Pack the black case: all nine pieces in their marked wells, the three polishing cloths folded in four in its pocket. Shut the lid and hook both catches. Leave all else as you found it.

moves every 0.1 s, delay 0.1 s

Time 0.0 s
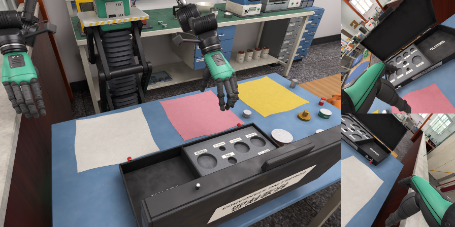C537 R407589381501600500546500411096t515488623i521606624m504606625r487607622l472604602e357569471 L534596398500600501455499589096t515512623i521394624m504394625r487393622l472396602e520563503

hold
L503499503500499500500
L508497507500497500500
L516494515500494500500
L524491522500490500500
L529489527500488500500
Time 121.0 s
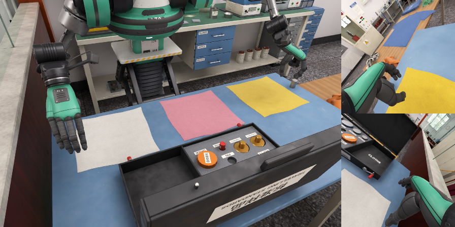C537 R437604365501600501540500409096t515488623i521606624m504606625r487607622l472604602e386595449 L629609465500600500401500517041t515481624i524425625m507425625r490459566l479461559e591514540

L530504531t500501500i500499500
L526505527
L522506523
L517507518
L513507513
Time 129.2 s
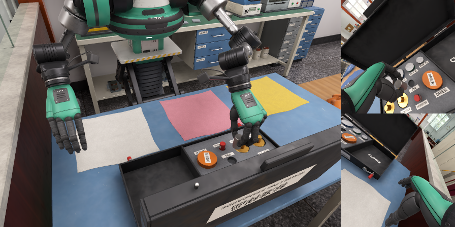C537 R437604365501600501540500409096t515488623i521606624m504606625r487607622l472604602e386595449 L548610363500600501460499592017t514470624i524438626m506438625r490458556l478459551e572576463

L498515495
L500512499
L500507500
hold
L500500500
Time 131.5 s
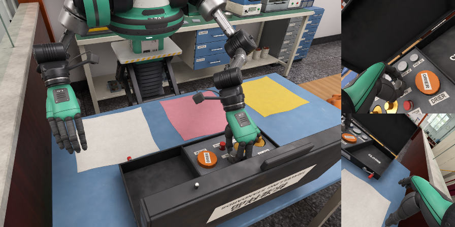C537 R437604365501600501540500409096t515488623i521606624m504606625r487607622l472604602e386595449 L547622360500600501460499592017t514470624i524438626m506438625r490458556l478459551e568578462

hold
Lt501492498i499506498m500503499
Lt501500500i500501500m500501500
Lt500501500i500499500m500499500
Lt500501500i500498500m500498500
Lt500501500i500497500m500497500
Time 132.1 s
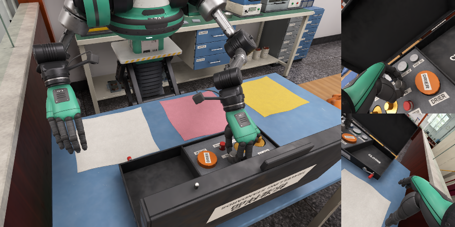C537 R437604365501600501540500409096t515488623i521606624m504606625r487607622l472604602e386595449 L547622360500600501460500592021t514472624i524436626m506436625r489457556l478459551e568578462

L500498501t500499500i500501500m500501500
L500492501t500504500i500495500m500495500r500501501l500500501
L500484501t500502500i500497500m500498500r500502502
L499472504t500508500i500491500m500492500r500501504l500501501
L497465508t501501500i500498500m500498500r500501503l501502505
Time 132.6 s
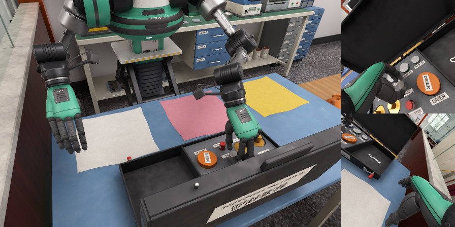C537 R437604365501600501540500409096t515488623i521606624m504606625r487607622l472604602e386595449 L547616361500600500460500592029t514476624i524431626m506432625r490459558l478459552e569577462

L495465516t501506500i500494499m501493500r500500503l501501503
L494470523499500500500t501501500i500499499m501498500r500501505e514495509
L493478531t500507500i500493500m500493500l500500502
L492485534t500507500i500494500m500494500r500500504
L493492531t500506500r500500502
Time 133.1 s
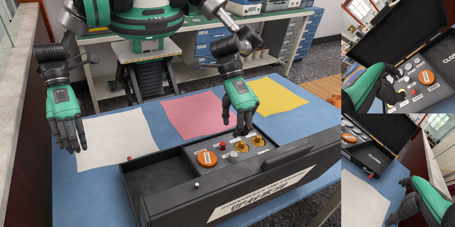C537 R437604365501600501540500409096t515488623i521606624m504606625r487607622l472604602e386595449 L544602372500600499460501592042t515481624i524425625m506425625r490460564l478460556e575575465

L495496523r500500502l501500502
L497499512
L499500505
Ll500500501
hold
hold
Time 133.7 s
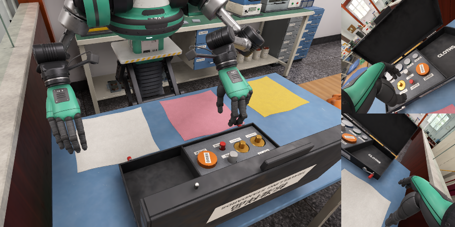C537 R437604365501600501540500409096t515488623i521606624m504606625r487607622l472604602e386595449 L542601380500600500460500592050t515486624i524421625m506421625r490460566l478461559e578577471

B493504500
B482511500
B471519500
B463525500
B459527500
